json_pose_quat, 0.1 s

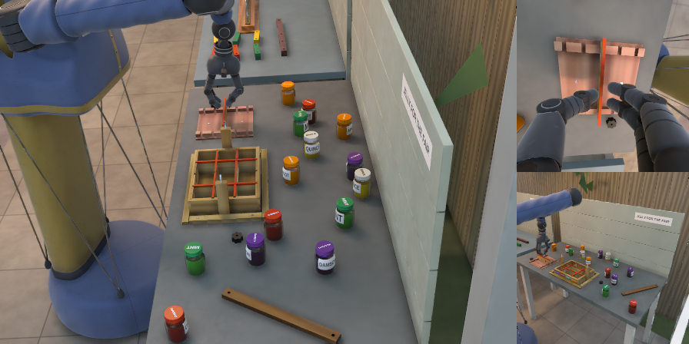R 501 128 92, -9 -4 -99, -96 -27 10, 13, tips 0 -19 176, 15 17 178, -15 18 178. Base. Camera 1214 -1734 1185, -25 78 -58, 96 27 -6
{"arm": {"position": [0.501, 0.128, 0.092], "rotation": [0.043, 0.797, -0.602, -0.027], "gripper": 0.013, "thumb": [0.000, -0.019, 0.176], "index": [0.015, 0.017, 0.178], "middle": [-0.015, 0.018, 0.178]}, "base": [0.000, 0.000, 0.000]}

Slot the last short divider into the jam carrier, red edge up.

{"arm": {"position": [0.501, 0.128, 0.089], "middle": [-0.015, 0.017, 0.178]}}
